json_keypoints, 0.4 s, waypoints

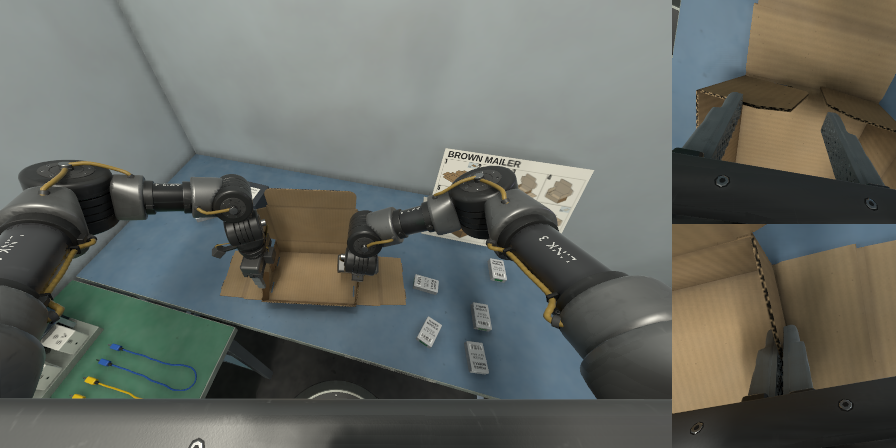R 507 -61 35, 38 -2 -92, -4 -100 0, 2. L 464 205 93, 0 0 -100, 100 -6 0, 70. Base. Head 0 52. Camera 121 0 752, 62 0 -79, 0 -100 0
{"right": {"points": [461.8, -59.2, 146.3, 507.9, -50.0, 35.4, 506.9, -72.2, 35.3]}, "left": {"points": [464.9, 204.5, 213.1, 509.1, 202.0, 92.9, 419.6, 207.2, 93.3]}, "base": [0.0, 0.0, 0.000], "head": [0.001, 0.907]}

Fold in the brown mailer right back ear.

{"right": {"points": [464.6, -60.2, 139.7, 508.8, -52.3, 28.0, 507.9, -72.5, 28.0]}, "left": {"points": [490.1, 203.4, 196.5, 535.1, 200.8, 76.5, 445.1, 206.0, 76.5]}, "base": [-0.1, 0.0, 0.001]}
